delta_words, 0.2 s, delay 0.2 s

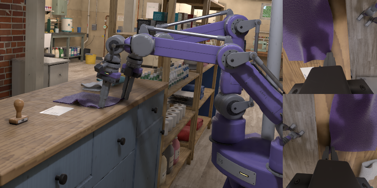R -45 331 1568, -18 98 8, -90 -20 39, 6. L -128 332 1398, -18 98 8, 90 20 -38, 0. Camera 1381, 2 20 98, 100 -8 0

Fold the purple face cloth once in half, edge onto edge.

R down 1 tipaway 0 close 1 L up 1 near 1 tipright 1 open 20
